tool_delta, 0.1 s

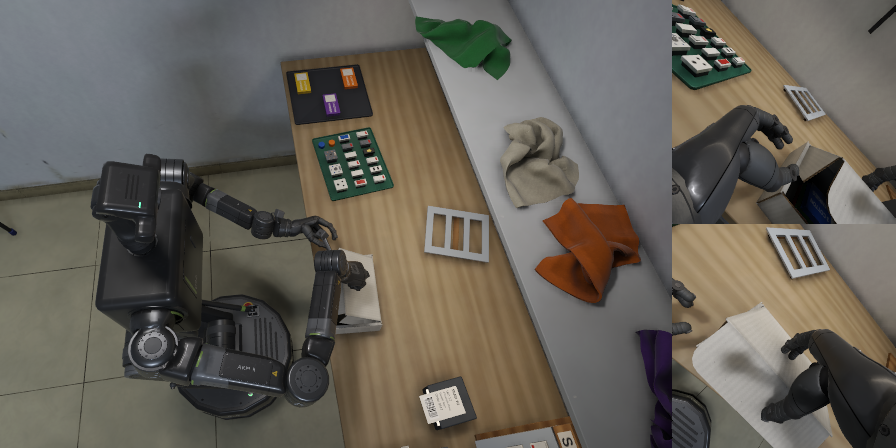R 70 1279 484, -22 97 -9, 91 24 33, 80, tips 15 1 126, 24 96 126, 7 94 125, -10 41 62, -22 40 56. L 24 1316 640, 77 26 -58, -57 -12 -82, 29, tips 15 -25 125, 24 -68 125, 6 -69 125, -10 -39 64, -21 -39 59. Base. Camera 2234, 3 88 47, 100 -3 0

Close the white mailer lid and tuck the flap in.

R500500501500500500484t500503500i500496500m500499500r499501498l500500498 L501484493494486517502t500501500i500498500m500499500r500499500l500500500 B500500500
